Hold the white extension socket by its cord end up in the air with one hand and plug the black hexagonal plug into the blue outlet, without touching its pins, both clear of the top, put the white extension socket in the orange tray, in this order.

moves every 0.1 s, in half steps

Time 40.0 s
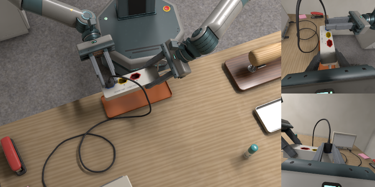C564 R478760387537507407407500463034e377733480 L507773400429569486464482592058e597719483

hold
hold
hold
R500500503499500501522 L500492503
hold
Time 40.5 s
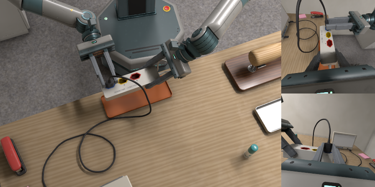C564 R478761388537507407407500463045e377733481 L507773400429569486464482591058e597719483

hold
R503496503500500500500
R500494508501500499500
R496492518504500493500
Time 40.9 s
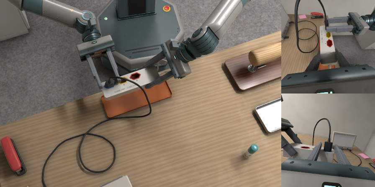C564 R478761388537507407407500463056e377733481 L507773400429569486464481591058e597719483

R489492528507502484500
R482492541512504473500
R481494540520506456540
R481500531530510434540e482520522
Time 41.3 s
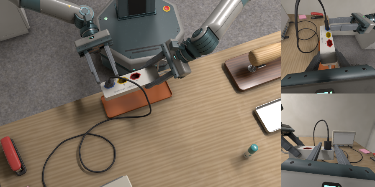C564 R476760393537508407408515465070e373734484 L507773400429569486464481591058e597719483

R483508517537512419540e488526519
R486514509541514409516e493532516
R486516503544514406500
R486518503546514403500
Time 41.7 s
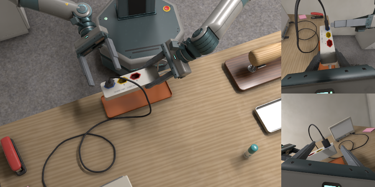C564 R473762395535512407425563480112e371739487 L507773400429569486464481591058e597719483

R485516505545514402500
R485516505545514402500
R489516497541514412500
R494514489534512424500e503528508
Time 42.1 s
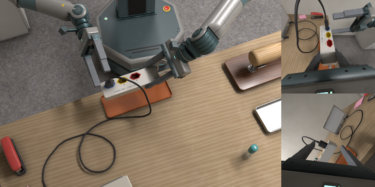C564 R470765395535516408470595505112e369745492 L507773400429569486464481591058e597719483

R504512476525508446500e514520494
R514512463
R519508457
R519506463
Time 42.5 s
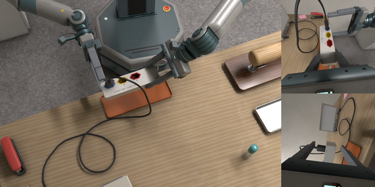C564 R471768389536518408493598516112e372748490 L507773400429569486464481591058e597719483

R514502474500500500500
hold
R503500497500500500460
R501504501500500500460
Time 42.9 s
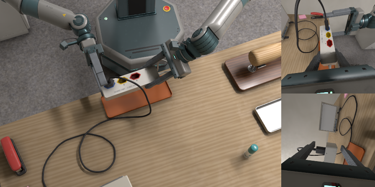C564 R473769386536518409493598516112e374748488 L507773400429569486464481591058e597719483

R501508504500500500460
R501508504
R501506504
hold
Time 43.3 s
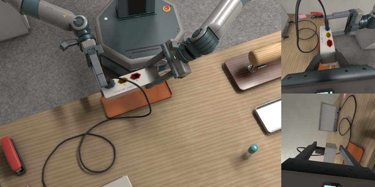C564 R473770386536518409494598517084e374749488 L507773400429569486464481591058e597719483

R501500504500500500460
R503496506499500501460
R503496503499500501460
R503496503499500501460
